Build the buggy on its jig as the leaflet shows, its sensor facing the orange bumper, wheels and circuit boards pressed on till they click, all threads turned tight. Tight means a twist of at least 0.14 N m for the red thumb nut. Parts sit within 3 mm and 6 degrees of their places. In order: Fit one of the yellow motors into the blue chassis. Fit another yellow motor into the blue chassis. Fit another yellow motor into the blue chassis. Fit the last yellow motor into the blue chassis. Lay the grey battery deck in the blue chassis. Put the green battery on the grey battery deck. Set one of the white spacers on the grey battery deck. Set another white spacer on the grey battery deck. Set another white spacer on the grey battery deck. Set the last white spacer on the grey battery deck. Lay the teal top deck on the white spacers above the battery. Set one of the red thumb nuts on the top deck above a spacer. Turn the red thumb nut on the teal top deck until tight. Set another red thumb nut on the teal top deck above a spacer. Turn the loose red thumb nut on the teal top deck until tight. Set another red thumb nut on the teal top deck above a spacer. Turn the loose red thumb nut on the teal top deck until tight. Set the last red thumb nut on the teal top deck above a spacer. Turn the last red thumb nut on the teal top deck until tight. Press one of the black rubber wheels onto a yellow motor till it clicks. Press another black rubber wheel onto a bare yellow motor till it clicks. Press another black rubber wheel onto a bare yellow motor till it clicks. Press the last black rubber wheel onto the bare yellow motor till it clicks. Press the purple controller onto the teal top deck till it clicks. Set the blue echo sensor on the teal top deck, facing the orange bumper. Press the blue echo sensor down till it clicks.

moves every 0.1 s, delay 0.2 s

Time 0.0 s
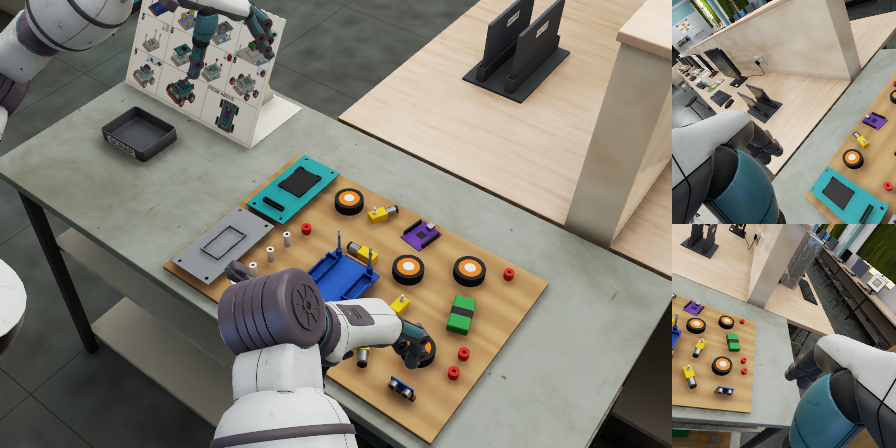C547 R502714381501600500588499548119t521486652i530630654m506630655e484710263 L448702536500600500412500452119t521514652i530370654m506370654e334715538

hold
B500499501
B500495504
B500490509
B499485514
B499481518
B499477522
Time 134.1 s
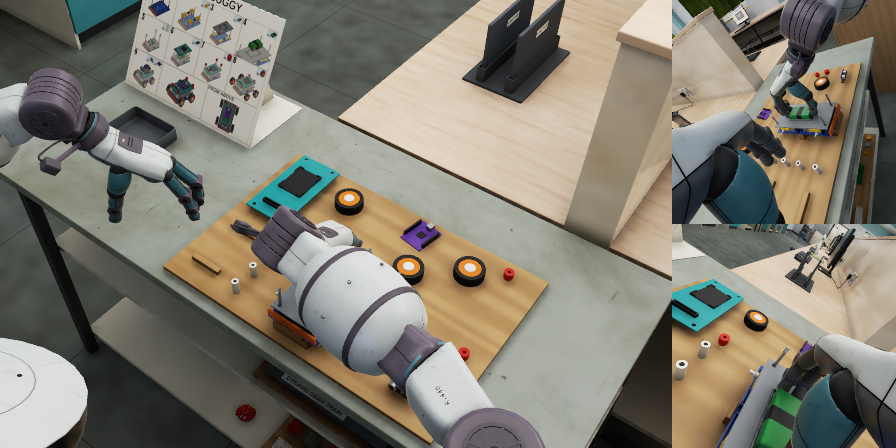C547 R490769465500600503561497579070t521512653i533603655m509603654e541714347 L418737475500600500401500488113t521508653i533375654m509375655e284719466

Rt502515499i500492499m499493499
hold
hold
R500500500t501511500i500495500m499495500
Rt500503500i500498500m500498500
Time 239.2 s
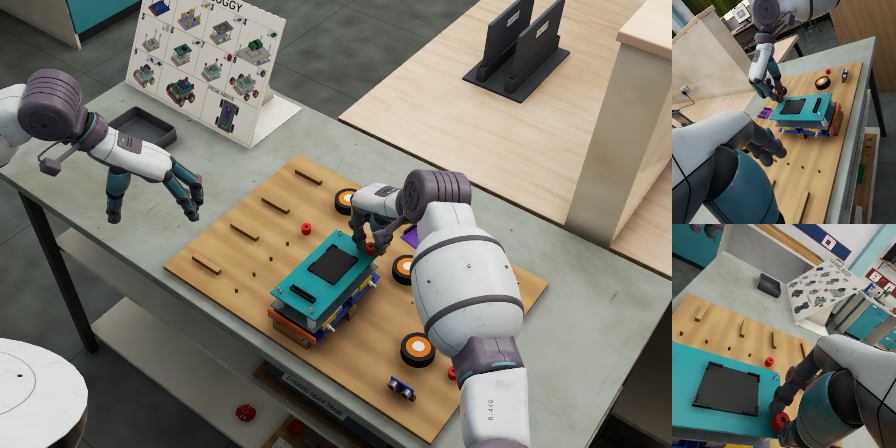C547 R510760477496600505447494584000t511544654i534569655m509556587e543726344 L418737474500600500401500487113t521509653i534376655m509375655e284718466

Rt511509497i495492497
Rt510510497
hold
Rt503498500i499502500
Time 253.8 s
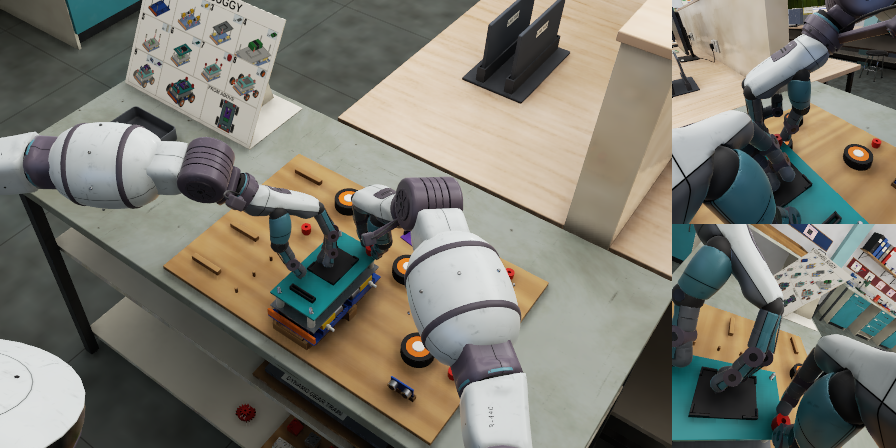C547 R510760477497600507462493592002t517541652i525572654m509555579e544724340 L485759465527588462415503447030t521467653i534417654m509417654e333723484

R502501501500516500500t511536485e501487494
R502501501500517500500
R502501501500517500500
R502501501500517500500
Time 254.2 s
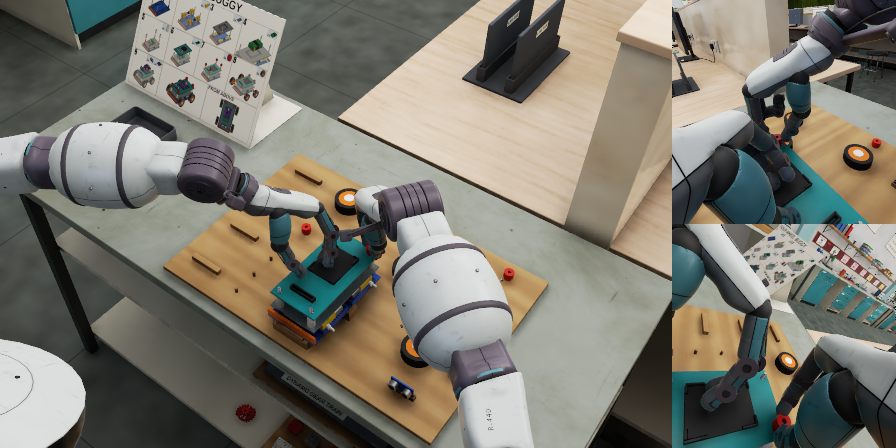C547 R510760477498600507482493598002t516541652i525571654m509555579e545721338 L485759465527588462415503447030t521467653i534417654m509416654e333723484

R502501501499517500500t513536485e498485499
R502501501499517500500
R502501501500517500500
R501501501500517499500t514536485i506467484
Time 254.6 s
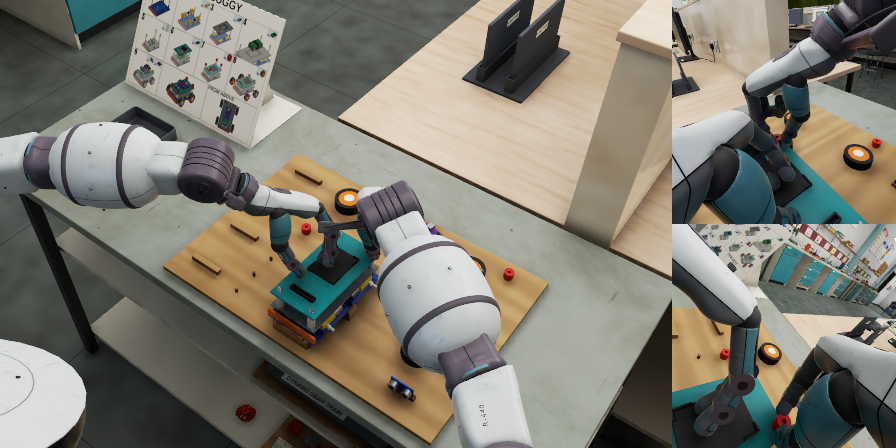C547 R510760477500600507510493599002t516541652i525571654m509555579e544714338 L485759465527588462415503447030t521467653i534417654m509416654e333723484

R501501501499516499500 Lm499492504
R501501501499511500500 Lm499491505
hold
hold
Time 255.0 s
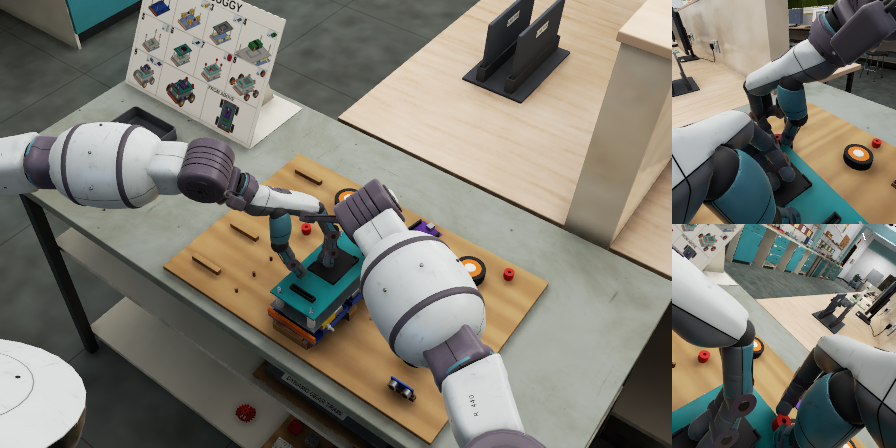C547 R510760477501600507530493595002t516541652i525571654m509555579e543712339 L485759465527588462415503447030t521467653i534417654m509416654e333723484

Rt515536485
hold
hold
R501501501500506500500
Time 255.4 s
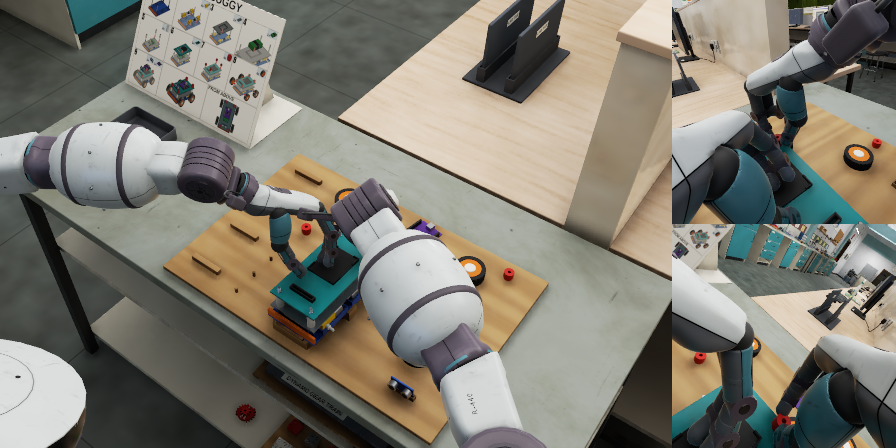C547 R510760477501600507531493595002t517541652i525571654m509555579e543712340 L485759465527589462415503447030t521467653i534417654m509417654e333723484

R501501501499512500500t515537484e496492507
R501501501499515500500
R500501501499514499500
R500501501500509499500
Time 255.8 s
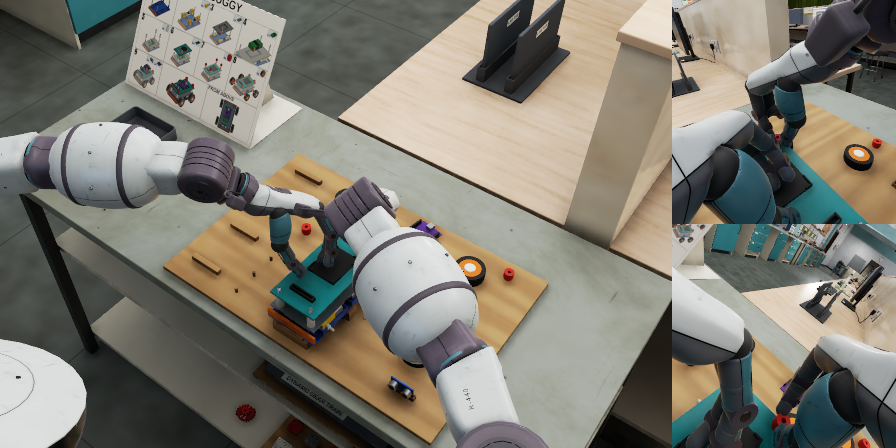C547 R511760477502600506541493591003t518541652i525572655m509555579e542711341 L485759465527589462415503447030t521467653i534417654m509417654e333723484

R500501501500504500500
hold
hold
hold
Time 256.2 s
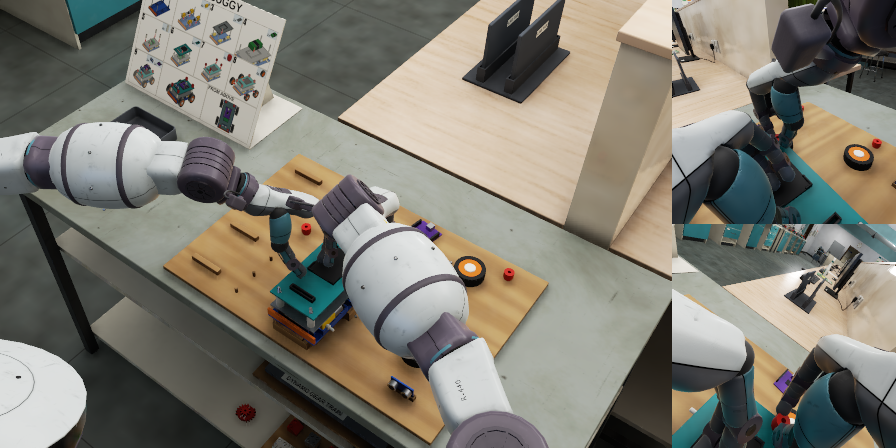C547 R511760477503600507551493586003t518541652i525572655m509555579e541709343 L485759465527589462415503447030t522467653i534417654m509417655e333723484

Rt508519494i502482493
Rt499500500i500499500 Lm500490504
Rt500499500i500501500
hold
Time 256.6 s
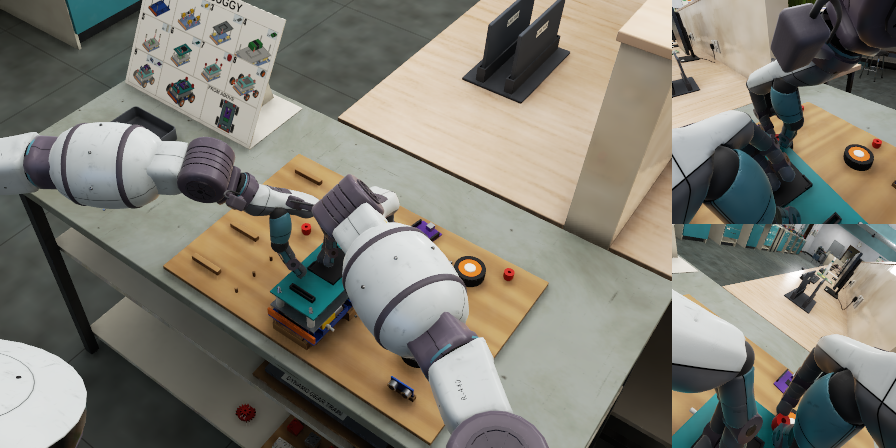C547 R510760477503600507550493586004t518540653i524573655m509555579e541709343 L485759465527589462415503447030t522467653i534417654m509417655e333723484

Rt501500500i500500499
Rt501499500 Lm499490504
Rt502495500i500504500m500500501
Rt503494500i499507500m500500502
Rt503496500i499508500m500499509
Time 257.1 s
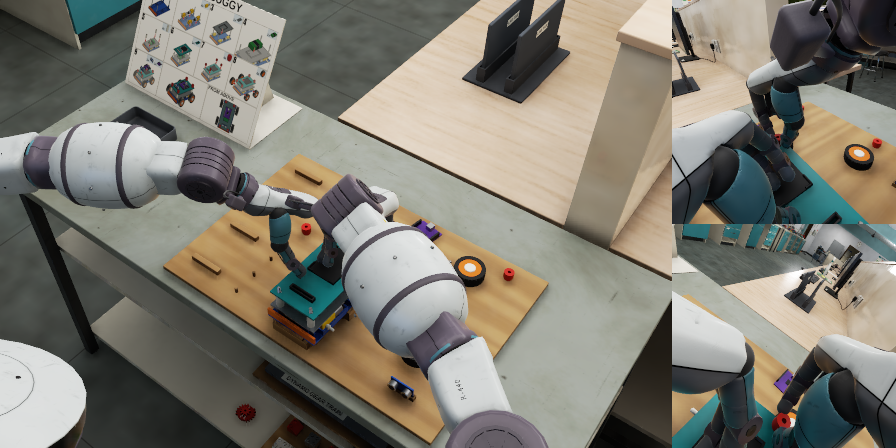C547 R510759477503600506551493586007t517538653i524575655m509555579e541709343 L485759465527589462416503447030t521467653i534417654m509417654e333723484

Rt502500500i499504500m500499506
Rm500500505
Ri500499500m500500503 Lm498490504
hold
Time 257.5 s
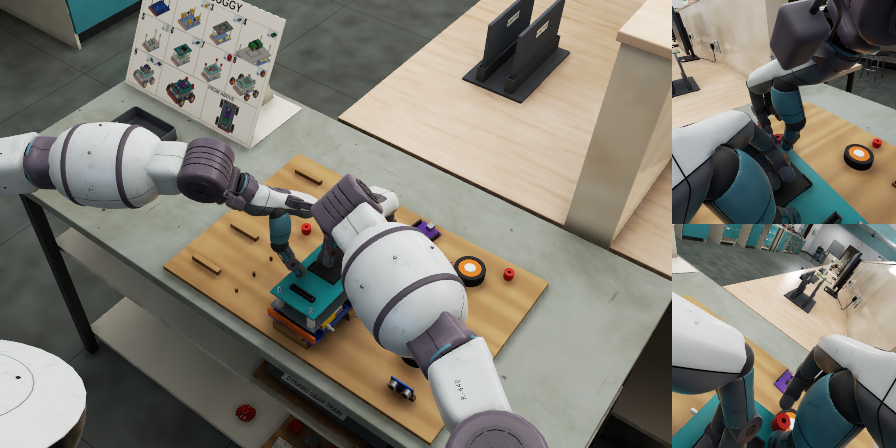C547 R510759477503600506551493586014t521534653i523582655m509555586e541709343 L485759465527589462416503447030t522467653i534417654m509416654e333723484

Rm500500503
Rm500500503
hold
Rm500500503
R502503502
hold
R502503502 Lm499491504
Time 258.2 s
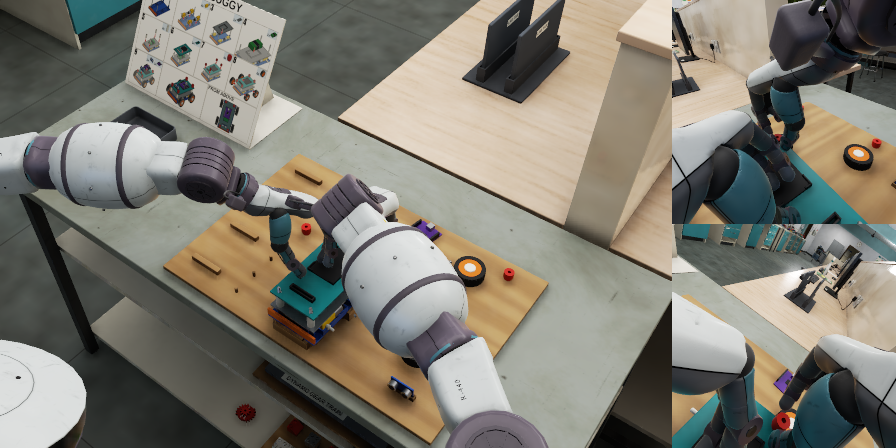C547 R510759477503600506551493586013t521535653i523582655m509554592e541709343 L485759465527589462415503447030t521467653i534417654m509416654e333723484

hold
hold
R501502502500496500500
R501502502500491500500 Lm500491504
R502502501500486500500e504503491
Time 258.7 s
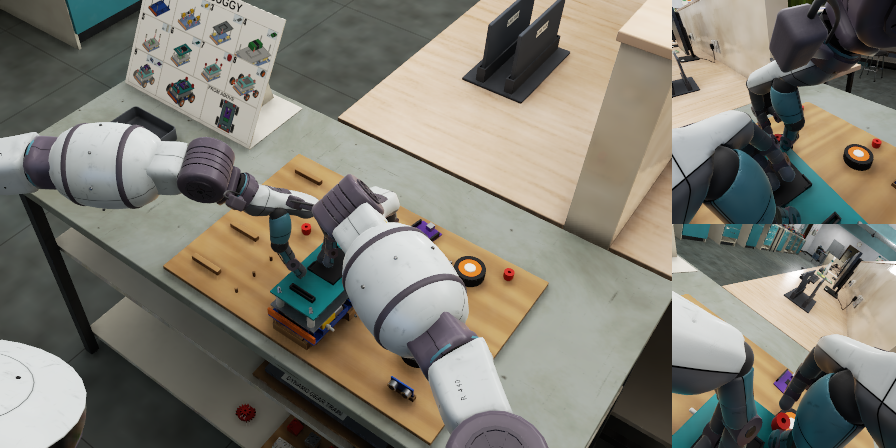C547 R511760477503600506551493586013t521535653i523582655m509554592e541709343 L485759465527589462415503447030t522467653i534417654m509416654e333723484

R502502501500482500500
R502501501500480500500
R502502502500479501500
R502502502500479501500 Lm499491504
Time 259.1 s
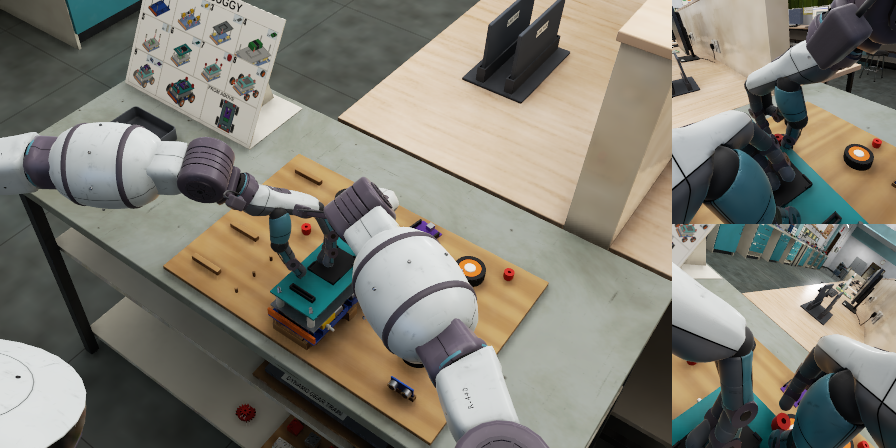C547 R511760477503600507534493594013t521535653i523582655m509554592e543711340 L485759465527589462415503447030t522467653i534417654m509416654e333723484

R502503501500480501500e503508495 Lm499491505
R502502502500480501500
R502501502500480501500
R502503502500479501500
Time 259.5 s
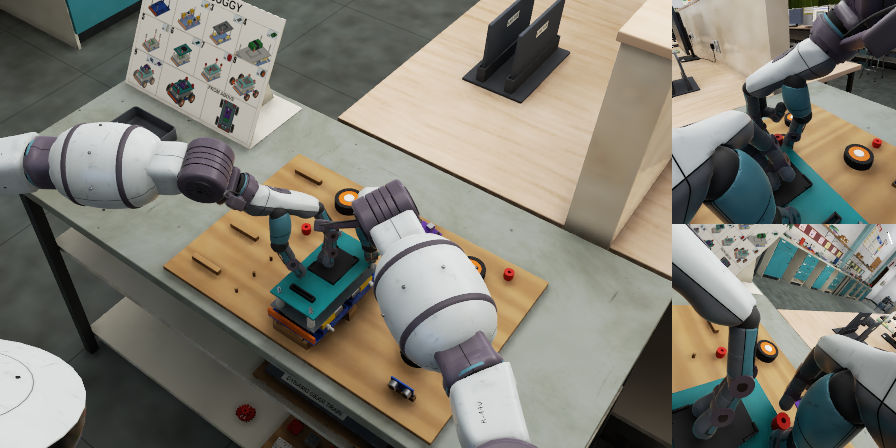C547 R511760477500600507501493600013t521535653i523582655m509554592e544716337 L485759465527589462416503447030t522467653i534417654m509417654e333723484

R502502502500479500500
R501503502500480500500
R501502502500480500500e498511509
R502503502500480501500
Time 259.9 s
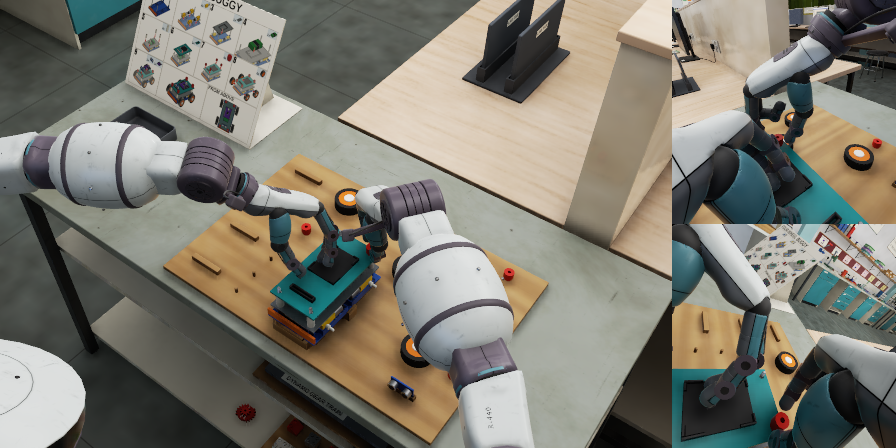C547 R511760477499600507474493596013t521535653i523582655m509554592e545721339 L485759465527589462416503447030t522467653i534417654m509417655e333723484

R502502502499480501500 Lm499491504
R502503502499479500500
R501502502499480500500
R501502502499484500500e494504513
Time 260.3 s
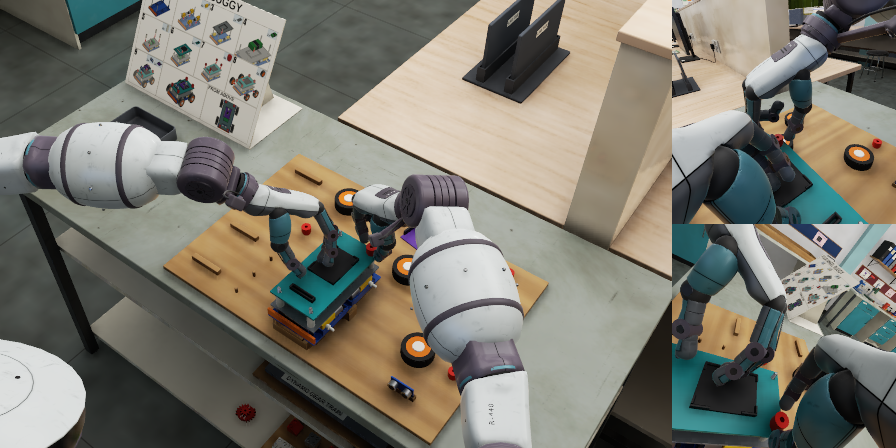C547 R511760477496600506448493585013t521535653i523582655m509554592e544726343 L485759465527589462416503447030t522467653i534417654m509417655e333723484

R501502502499489500500i500499500
R501501501499494500500t500503500i500496500
R501502502
Ri500496500
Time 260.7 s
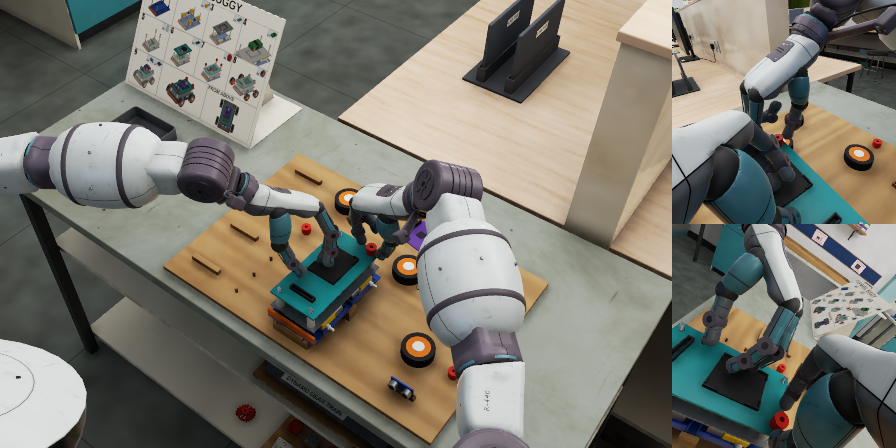C547 R511760477496600505429493570013t521535653i523582655m509554592e541728349 L485759465527589462416503447030t522467653i534417654m509417655e333723484

Rt500503500i500496500 Lm498490503
R501502501500500500500t500498500i500496500
Ri500495500
Rt501500500i500499500 Lm499491504
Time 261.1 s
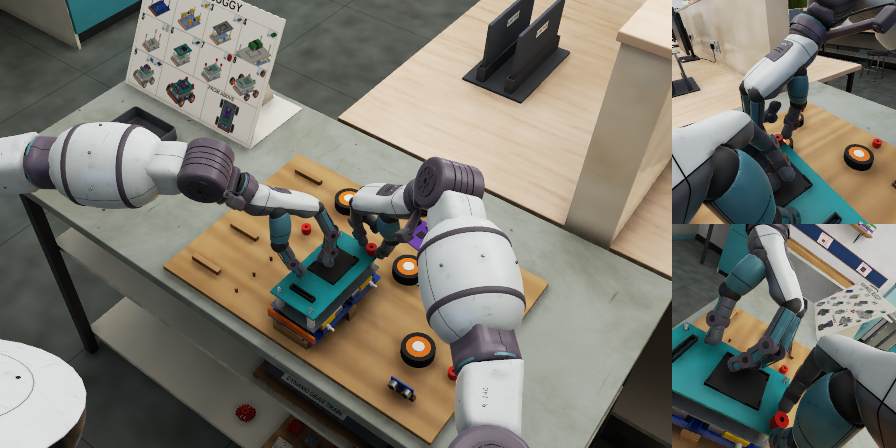C547 R511760477495600504428494569008t521537653i523577655m509554592e541728350 L485759465527589462416503447030t522467653i534417654m509417655e333723484

Rt502514497i503486495m500500499
Rt503528491i505474489m500499496
Rt504536486i507465483
Rm500500496
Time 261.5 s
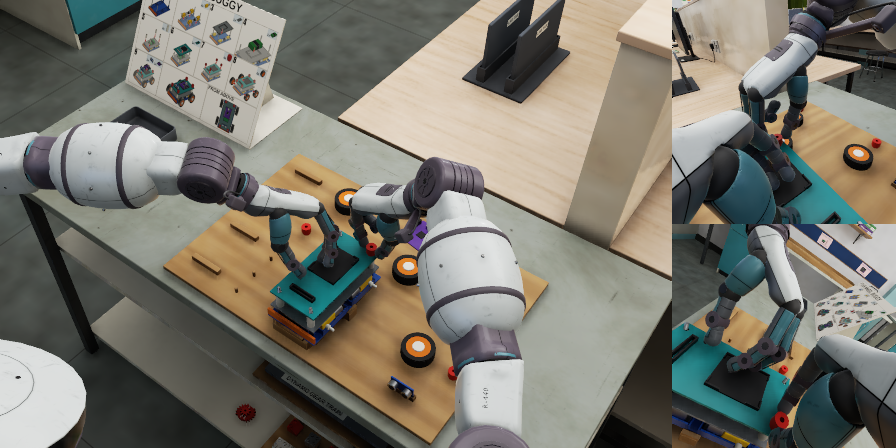C547 R510760477496600505428493569006t521538653i524574655m509554592e541729350 L485759465527589462415503447030t522467653i534417654m509416654e333723484

Ri506465483m500500496 Lm499491505
Rt505534486m500500496
R501502501m500500496
Lm500491505
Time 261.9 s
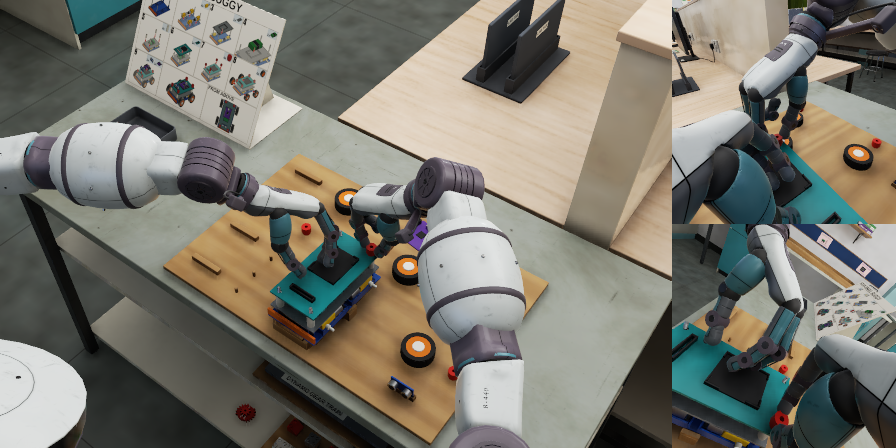C547 R511760477496600505428494569003t521540652i524573654m509554587e541729350 L485759465527589462415503447030t522467653i534417654m509416654e333723484

Rm500500496
hold
hold
R500502501500506500500m500501498
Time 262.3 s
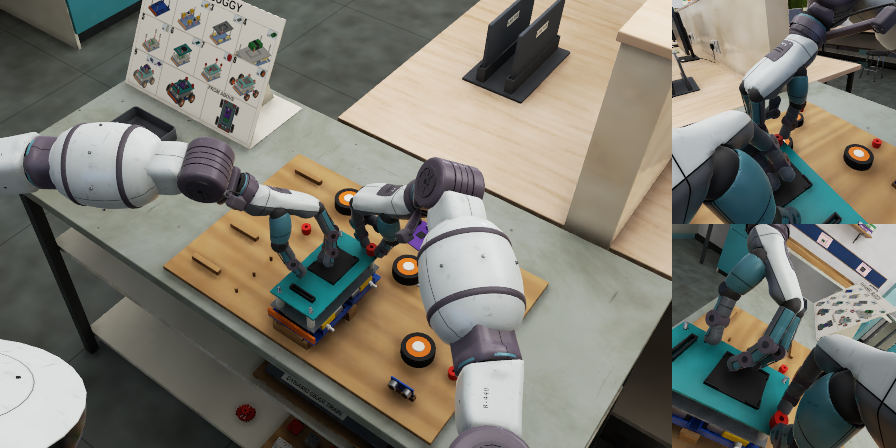C547 R511760477496600505428494569003t521541652i524573654m509554583e541729350 L485759465527589462415503447030t522467653i534417654m509417654e333723484

R500502501500513500500
R500502501500516500500
R500502501500516501500e505490486
R500502501500516501500 Lm499491504
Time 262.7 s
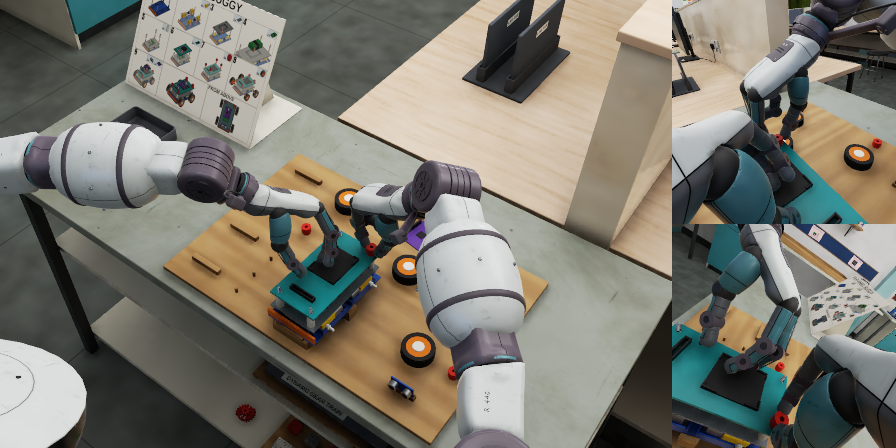C547 R511760477496600505434494575003t520540652i524573654m509555580e542728347 L485759465527589462416503447030t522467653i534417654m509417655e333723484

R500502501500516500500t509534486i506467484m500501499
R500502502500516500500
R500502502501516500500
R500502502501516500500t511534486 Lm498491504
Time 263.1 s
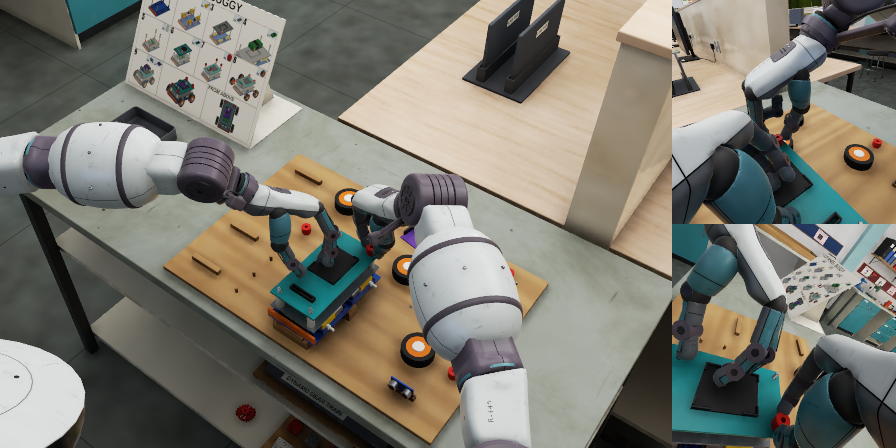C547 R510760477497600505454494588003t517541652i525572654m509555579e544724342 L485759465527589462416503447030t522467653i534417654m509416655e333723484

R500502502500515500500e501486493
R500502502500510500500t514534486
hold
Rt516535486 Lm499491504
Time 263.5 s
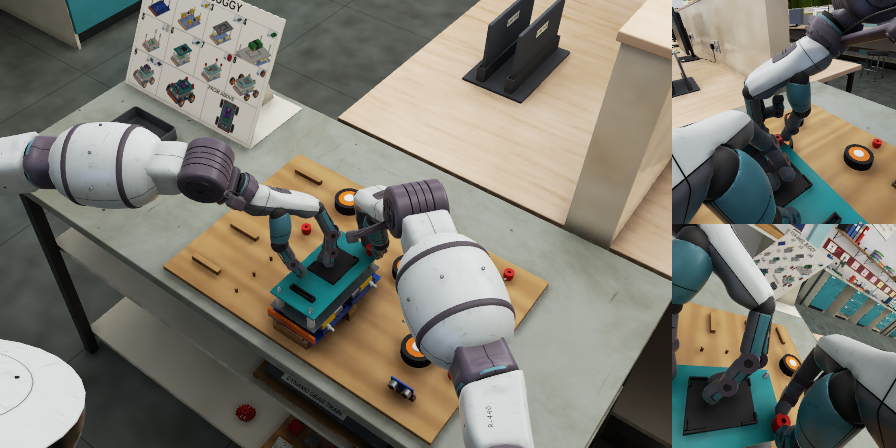C547 R510760477498600506475493597002t514541652i526571654m509556578e544719339 L485759465527589462416503447030t522467653i534417654m509417655e333723484

hold
Rt517535486
hold
Rt518535485i504470485
hold
R500502502500501500500t519536485 Lm500491504
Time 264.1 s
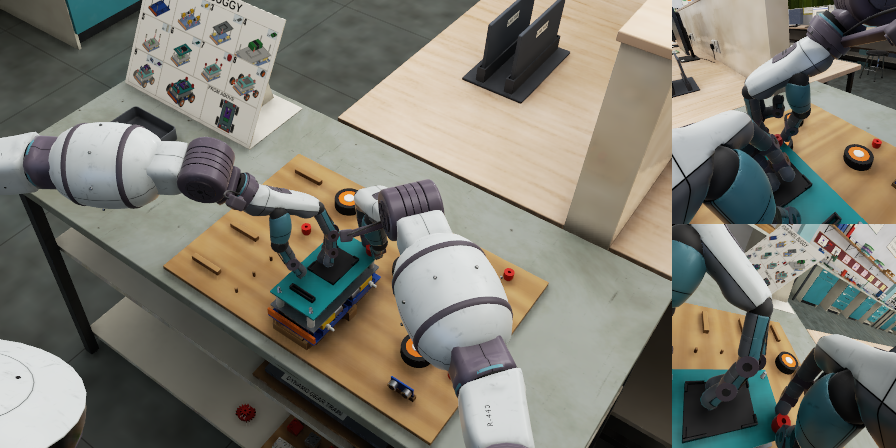C547 R510760477499600507478493597002t514541652i526570654m509556578e545718338 L485759465527589462415503447030t522467653i534417654m509417655e333723484

R501502502500507500500
R501502502499513500500
R501502502499516500500t520536485i505471486
R501502502500516500500
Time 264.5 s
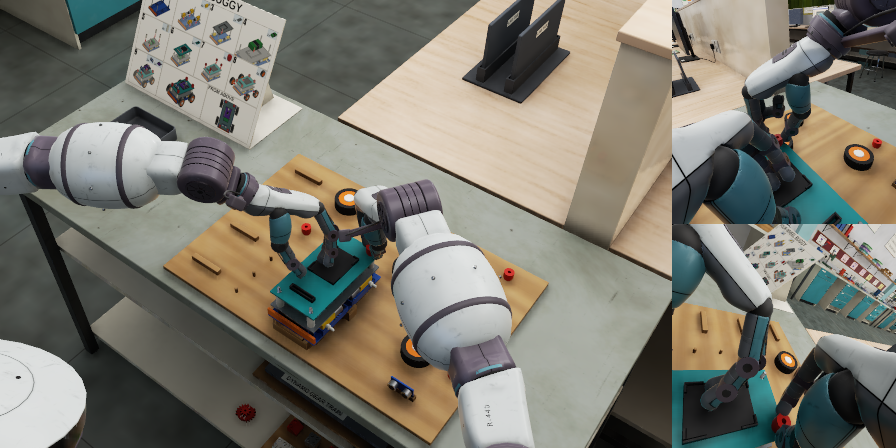C547 R510760477499600507482493598002t514541652i525570654m509556578e545718338 L485759465527589462416503447030t522467653i534417654m509417654e333723484

R501502502500516500500t521536484
R501502502500516500500e497487502
R501502502500512500500t523537484
R501501502500508500500
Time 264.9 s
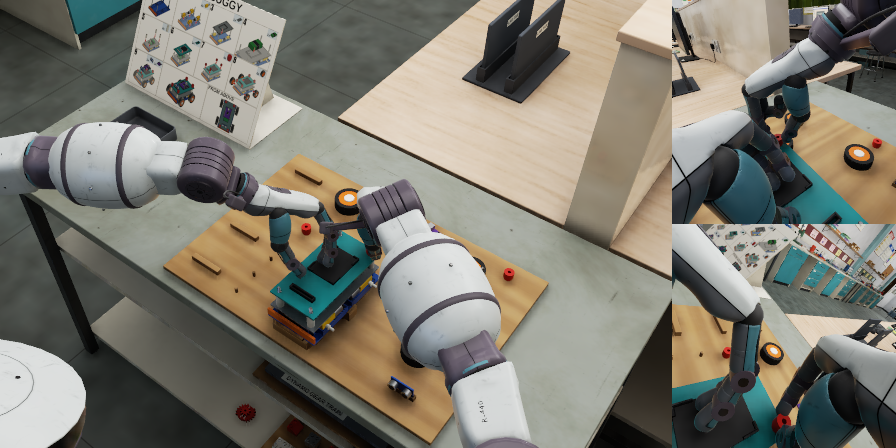C547 R510760477500600506503494600002t514541652i525570654m509556578e544714338 L485759465527589462416503447030t522467653i534417654m509416655e333723484

R501502502500507500500
R501502502500507500500t524537483
R501502502500506500500 Lm499491504
R501502502500506500500
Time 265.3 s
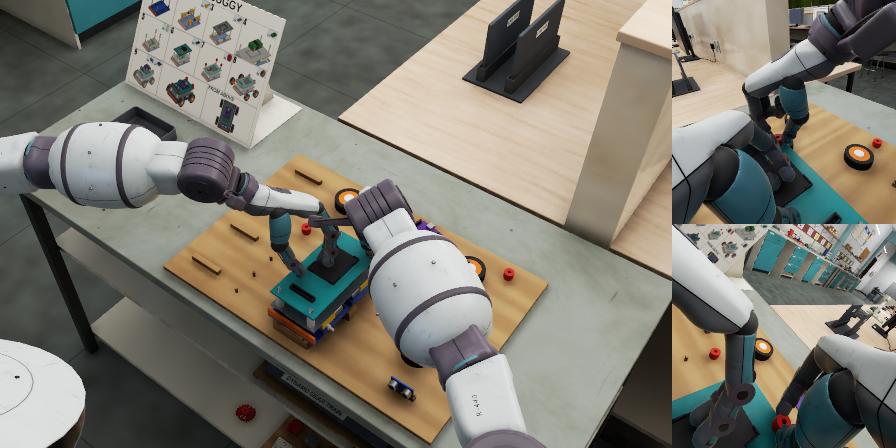C547 R510760477501600507517493598002t514541652i525570654m509556578e543711339 L485759465527589462416503447030t522467653i534417654m509417654e333723484

R501502502500506500500
R501502502499506500500
R501502502499507500500t525537483i505472487
R501502502500507500500
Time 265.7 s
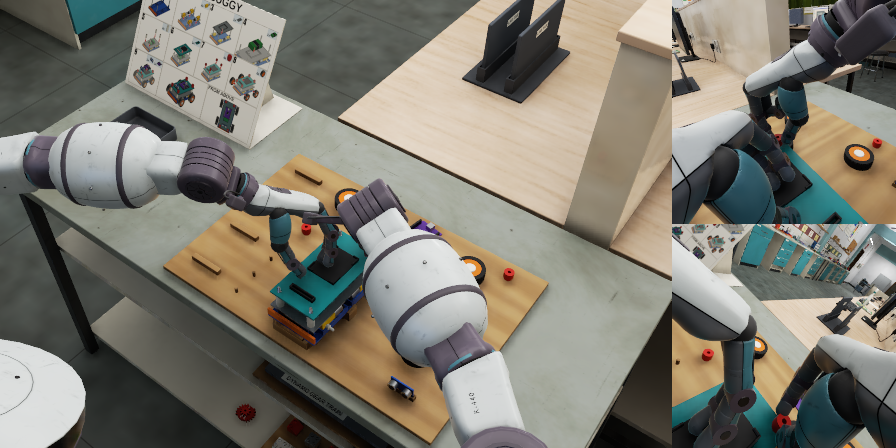C547 R510760477502600507524493597002t514541652i525570654m509556578e543711339 L485759465527589462416503446030t522467653i534417654m509416654e333723484

R501502502500506500500
R501502502500506500500
hold
hold
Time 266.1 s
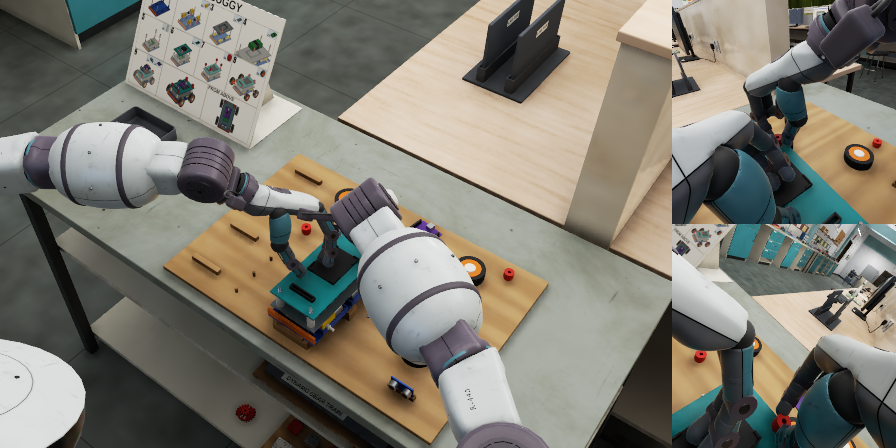C547 R511760477502600506532493595002t514541652i525570654m509556578e542710340 L485759465527589462416503447030t522467653i534417654m509416654e333723484

hold
hold
Lm498491504
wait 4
Rt514519494i502485494
Rt500501500i500499500 Lm499491503
Rt500499500i500501500 Lm500491503
Lm500491504
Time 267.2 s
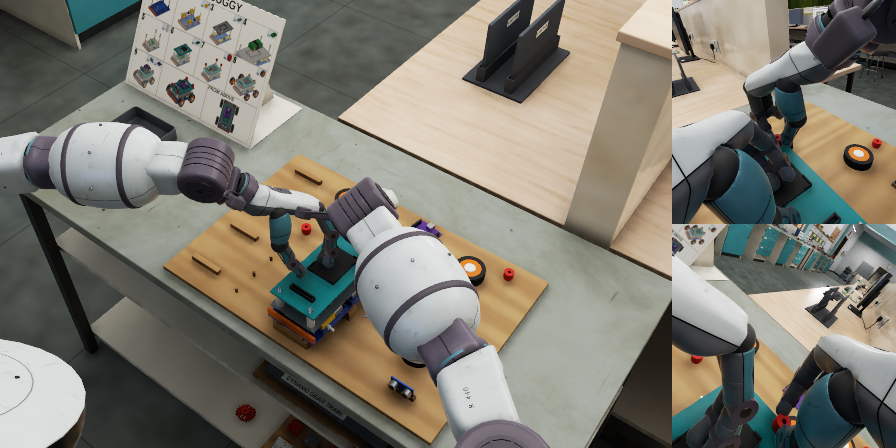C547 R510760477502600507534493594003t514540652i525571654m509556578e542710340 L485759465527589462415503447030t522467653i534417654m509416654e333723484

R501502502499501500500t502500500i500501500
Rt502500500i500501500
Rt503496500i499505500m500500501
Rt507495501i498508500m500499506 Lm499492505
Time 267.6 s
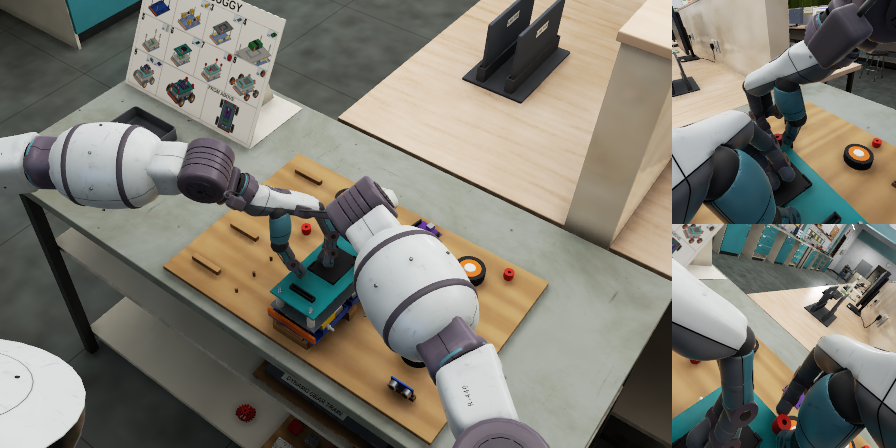C547 R510760478503600506534494594006t512538652i525573654m509556578e542709341 L485759465527589462415502447030t522467653i534417654m509416654e333723484

Rt509496501i498508500m500498509
Rt506499501m500497507
R502502501m500498505
Ri500500501m500499504
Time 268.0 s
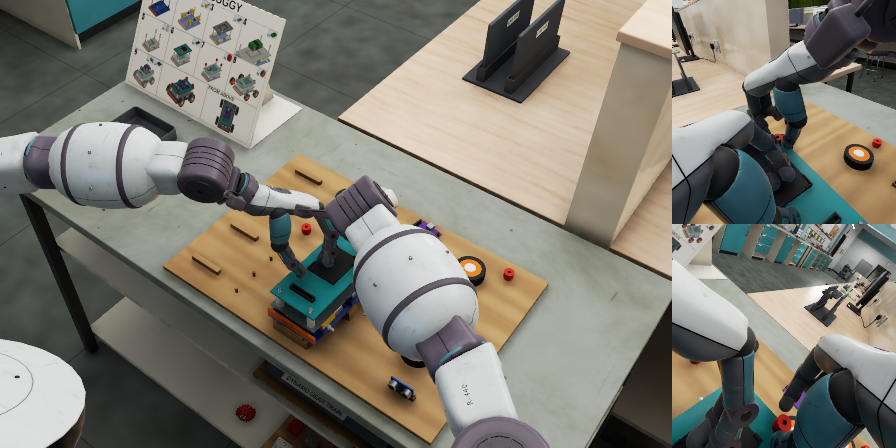C547 R510760478503600506535494594014t520533653i523581654m509554585e542709341 L485759465527589462416503447030t522467653i534417654m509416654e333723484

Rt500501500
Rm500501502
Rm500501502
L501503501499500501500
Rm499501502 L501504500499500502500
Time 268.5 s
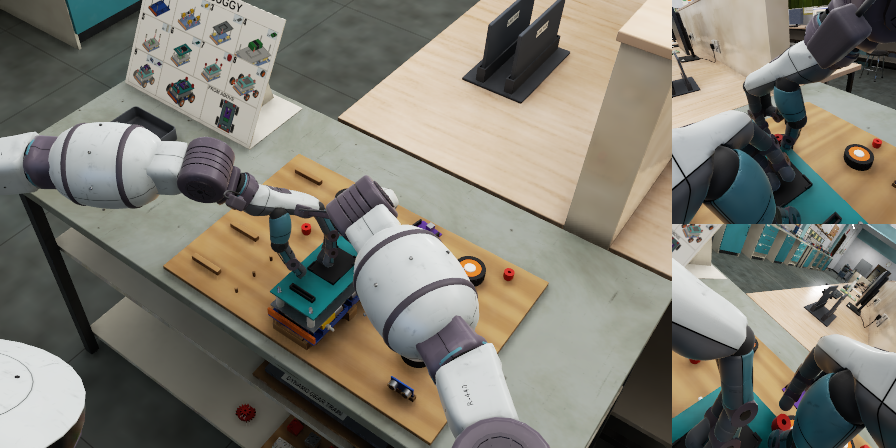C547 R511760477503600506535494594012t521534653i523582655m509553590e542709341 L485759465527589462416503447030t522467653i534417654m509417654e333723484

L501501500498500502500
L500492499
L501484500m500496501
L501481500m500503498
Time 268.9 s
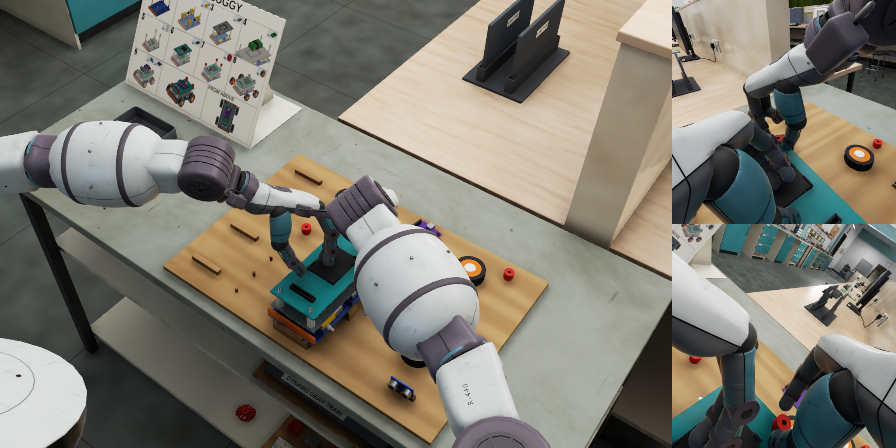C547 R511760478503600506535494594013t521534653i523581655m508554592e542709341 L485759465526589462416502446031t522467653i534417654m508413657e333723484

L501485500m501507496e503489499
L500490500m501506497e502491499
Rt500501501 L500494500e500497500
Lm500502499
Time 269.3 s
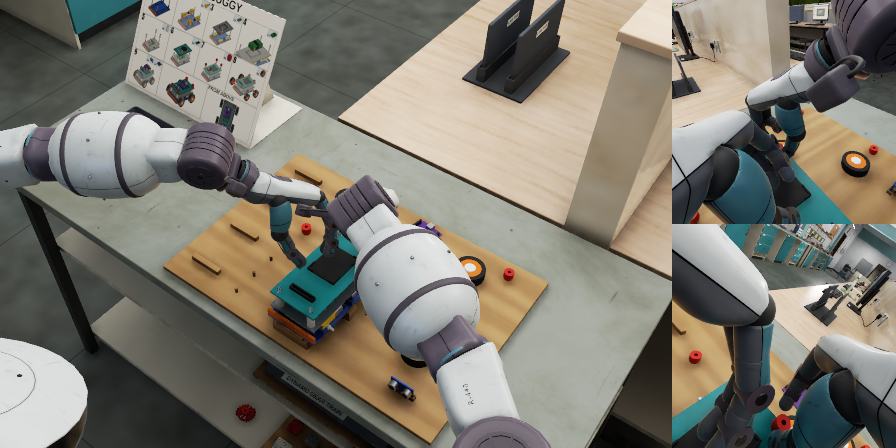C547 R511760478503600506535494594013t521534653i523581655m508554592e542709341 L485752465525588461416500446032t521467653i534417654m509413656e334720483

L500500501
Rt500501500
hold
Lt500502501i500497501m500501500
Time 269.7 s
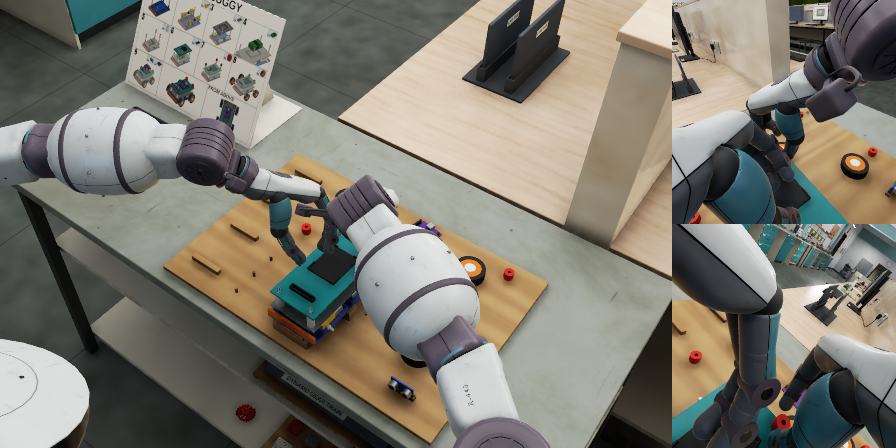C547 R511760478502600506535494594013t521534654i523581655m508554592e542710341 L485750465525588461416500446030t521467653i534417654m509417654e334719483

Lt499511502i498486503m499509495
Rt500501499 Lt500527503i497470503m498523474
Lt500535501i493466500m499525455
Lt501534497i490470495m500515452
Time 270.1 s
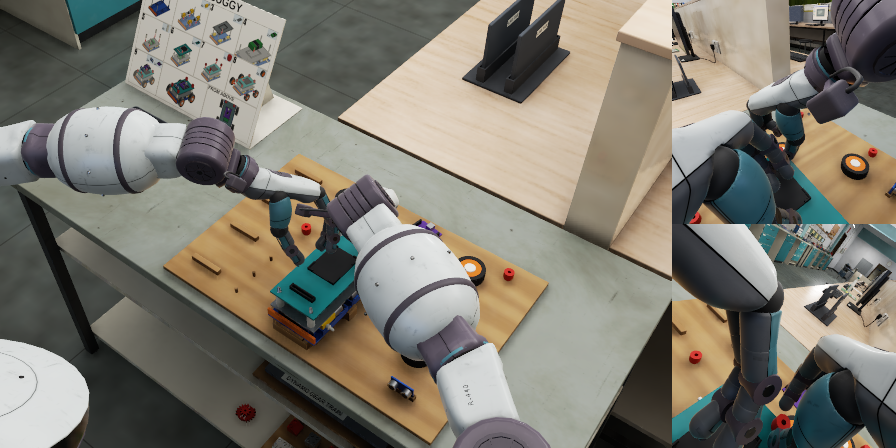C547 R511760478502600505535494594013t521535654i523581655m508554592e542710341 L485750465525588461416500447043t521478655i532402658m508428646e334719483

Lt501522496i493482495m501506466
Lt500512497i495492497m501501485
Lm501502493
hold
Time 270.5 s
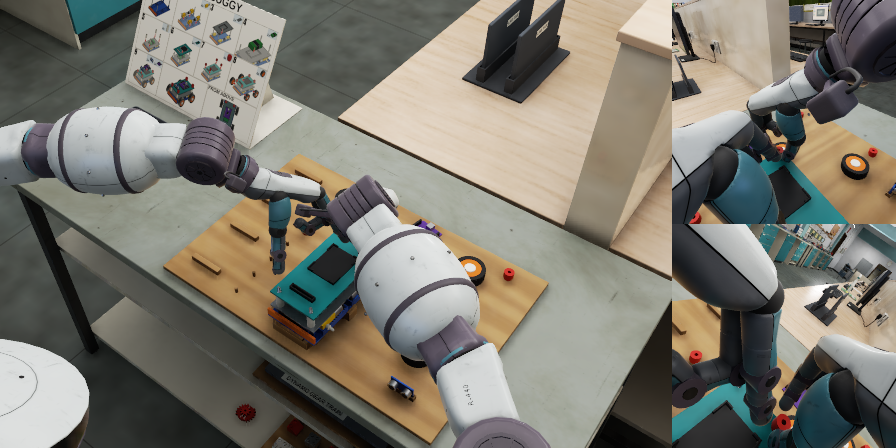C547 R511760478502600505535494594013t521534653i523581655m508554592e542710341 L485750465525588461416500446081t522511653i523374654m508444597e334719483

R500497501 L500501502
R500491501 L500502505501500501500
R500484498e499491497 L499504510503500502500t500497501i500503501
R500479492500499500500e501488490 L498506516505501503500t500493502i500507502
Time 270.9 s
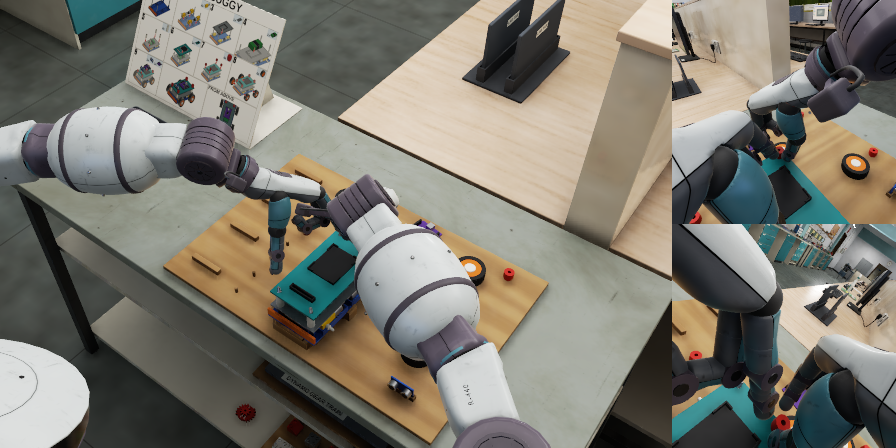C547 R511759478502600505535494594013t521534653i523581655m508554593e542710341 L485751466525588461416500446085t521514652i522371653m509446593e334719483

R501480481500497500500e504491482 L497508523507501503500t500490501i500510501
R502486469499495500500t500499500e509498470 L497511528509501504500t500489501i500511501
R505489458499493500500e511498460 L498512532510502505500t500489500i500510500
R505487448498491501500 L498512532510502505500t500490500i500509500
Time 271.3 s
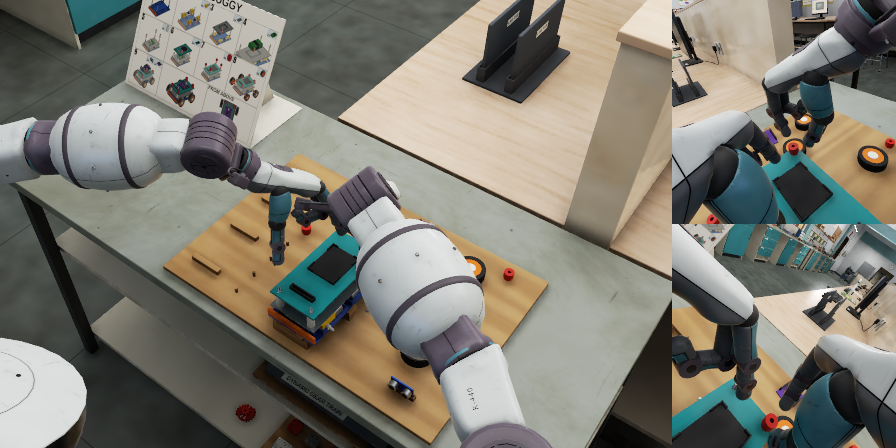C547 R511752472503600506532494595012t522535653i523581655m508554593e542706337 L484754474521592468415501448072t522505654i522380655m509446593e335718483

R505484442498490501500 L497511532509501505500t500490500i500510500
R505486440498490501500 L496513531509501505500t500490500i500511500
R505485441498490501500e506505444 L497512532510502504500t500490500i500511500
R505486441498490501500e503504443 L497512532510502504500t500491500i500511500
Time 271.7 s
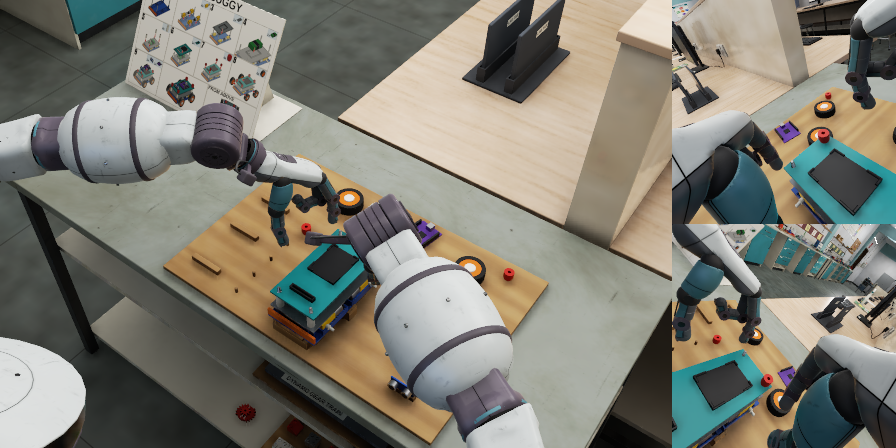C547 R513746451502600505520495598013t521534653i523581655m508554593e547706318 L482759488514597480414502450053t522493654i522393655m509446593e337717483

R504485440497490501500e500504445 L497511531510501505500t500491500i500511500
R505484440497490501500e498507447 L497510529509501505500t500491500i501511500
R505485441497490501500 L497515524508501504500t500491500i500505500
R505485443498490501500e496518451 L499517519506501502500t499490500i500505500
